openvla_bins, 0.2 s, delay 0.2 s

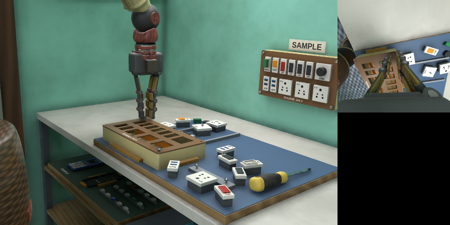R -70 -2 1182, -1 97 26, 88 -11 47, 15. Camera 380, 2 -97 -25

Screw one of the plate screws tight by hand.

129 128 131 129 40 104 30
